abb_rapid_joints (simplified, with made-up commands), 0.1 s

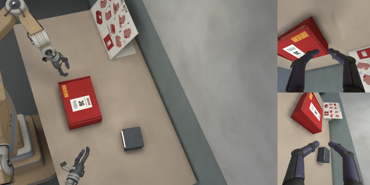R joints 20 89 -46 120 -1 18 91, 406 -281 195, 57 76 -32, 50 -1 87, 25, tips 0 -20 146, 0 21 147. L joints 108 41 -101 120 -69 -9 53, 436 203 167, 38 -18 -91, 43 90 0, 24, tips 0 21 147, 0 -20 147. Torso joints 469. Base. Camera 284 -568 1760, 29 30 -91, 93 -33 19
T_ROB_R: MoveAbsJ [20.0,89.4,-46.1,120.4,-1.2,18.2,91.3], v10, fine, tool0;
T_ROB_R: g_MoveTo 24.6;
T_ROB_R: Set_thumb [0.0,-20.5,145.9];
T_ROB_R: Set_index [0.0,20.7,146.8];
T_ROB_L: MoveAbsJ [108.0,40.9,-100.7,119.8,-68.7,-9.4,53.2], v10, fine, tool0;
T_ROB_L: g_MoveTo 24.2;
T_ROB_L: Set_thumb [0.0,20.6,146.5];
T_ROB_L: Set_index [0.0,-20.2,146.8];
Set_torso [469.2];
Set_base [0.0,0.0,0.0];

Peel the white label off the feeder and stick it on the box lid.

T_ROB_R: g_MoveTo 24.9;
T_ROB_R: Set_thumb [0.0,-21.0,146.6];
T_ROB_R: Set_index [0.0,20.6,146.9];
T_ROB_L: MoveAbsJ [109.6,49.4,-101.0,118.5,-70.5,-5.7,45.8], v400, fine, tool0;
T_ROB_L: g_MoveTo 24.5;
T_ROB_L: Set_thumb [0.0,21.0,146.9];
T_ROB_L: Set_index [0.0,-20.6,146.9];
